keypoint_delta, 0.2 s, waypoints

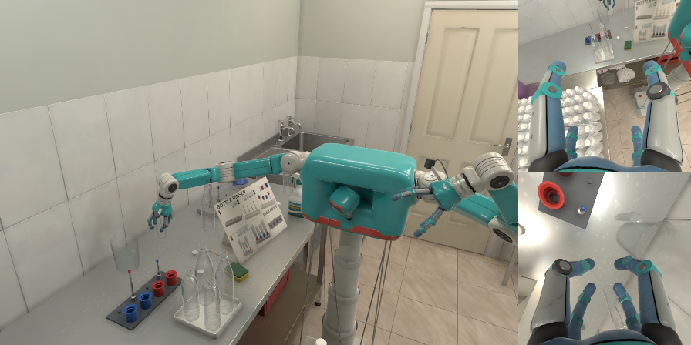R -425 825 1356, -28 96 3, -64 -21 74, 42, tips 0 -28 123, 27 0 123, 0 28 124, -28 0 123. L 411 464 850, -69 67 27, 4 -34 94, 126, tips 0 73 123, 73 0 123, 0 -73 123, -73 0 123. Base. Camera 1041, 1 39 92, 100 -1 0

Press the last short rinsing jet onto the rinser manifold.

R503529453497500503502502496t500500500i500500500m500500500r500500500 L500500500 B500500500
